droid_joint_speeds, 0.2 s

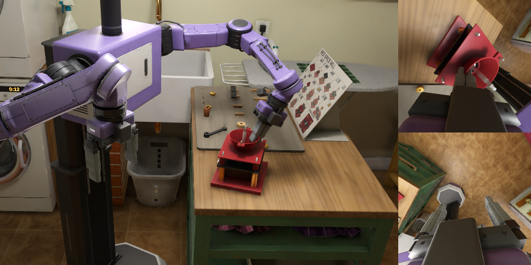R joints 148 97 60 122 -12 -157 109, 352 -414 309, 0 0 -100, -21 -98 0, 94. L joints 97 43 73 88 -30 -97 21, 493 155 144, -32 -29 -90, -67 -60 43, 6. Torso joints 825. Base. Camera 873 -1079 851, -38 79 -48, 89 45 4

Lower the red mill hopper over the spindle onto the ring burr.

[0.00, -0.01, -0.01, -0.01, -0.01, 0.02, -0.02, 0.00, 0.00, -0.01, 0.00, -0.01, 0.01, 0.00, 0.00, 1.00, -0.001, 0.000, 0.000, 0.00]
